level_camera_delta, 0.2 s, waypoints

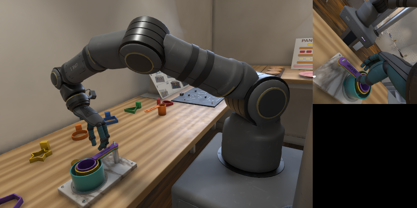R -189 283 501, -3 100 -9, 78 -3 -62, 26, tips 12 20 105, 20 58 106, 5 59 105. Base. Camera 1254, -2 33 94, 100 7 0

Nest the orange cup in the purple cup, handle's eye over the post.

R508482542491531513506t501497500i500503500m500502500 B500500500
